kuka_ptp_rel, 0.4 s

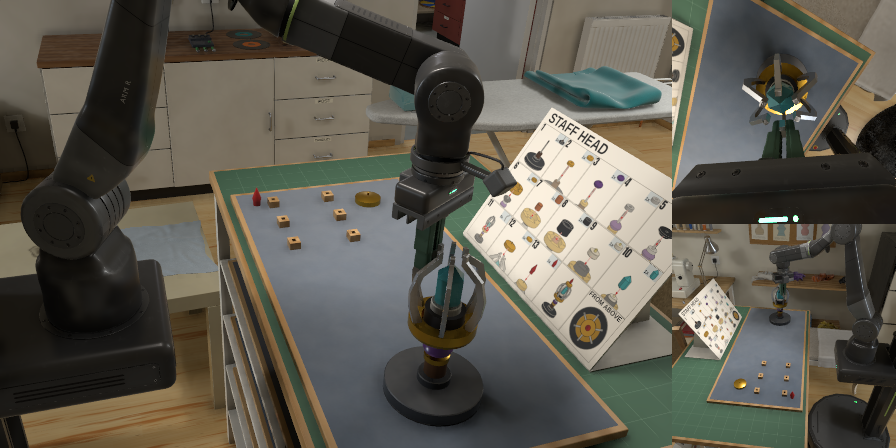R joints 24 31 77 0 72 35, 494 -267 1081, 0 0 -100, -86 -52 0, 5. Torso joints 490. Base. Camera 146 -908 1539, 28 82 -50, 95 -30 4

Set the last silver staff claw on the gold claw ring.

GRIP(18.1)
